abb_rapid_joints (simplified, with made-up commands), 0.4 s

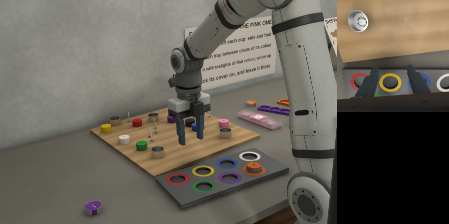R joints -1 11 116 0 53 1, 493 5 89, -1 -1 -100, 0 -100 1, 51. Torso joints 351. Base. Camera -315 558 529, 81 -48 -35, -53 -84 -6
MoveAbsJ [-0.9,11.5,115.7,-0.4,53.2,1.2], v10, fine, tool0;
g_MoveTo 50.9;
Set_torso [350.7];
Set_base [0.0,0.0,0.0];

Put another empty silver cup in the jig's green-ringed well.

MoveAbsJ [-6.0,21.3,102.3,-0.1,56.4,6.1], v300, fine, tool0;
